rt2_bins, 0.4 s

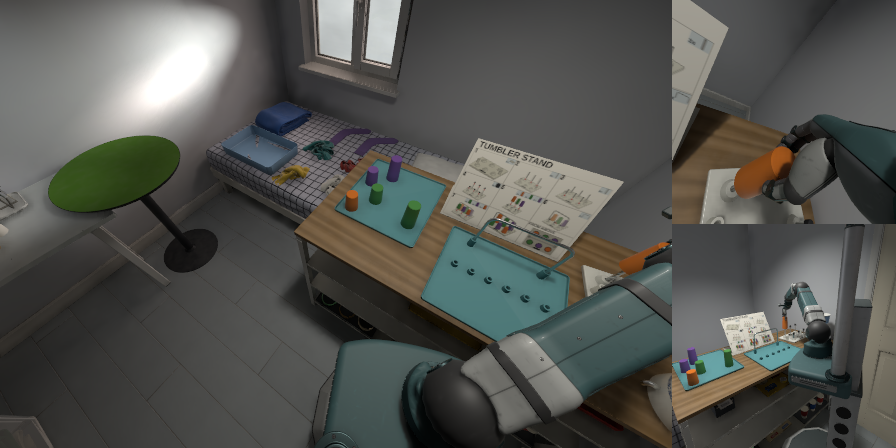R 512 -604 206, 0 -2 -100, 60 -80 2, 42, tips 16 18 124, 24 75 125, 7 75 126. Base. Camera 13 188 765, 60 12 -79, 20 -98 0

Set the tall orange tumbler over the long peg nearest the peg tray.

0 128 128 81 128 128 128 182 128 128 128 128 128 128 128 128 128 128 128 128
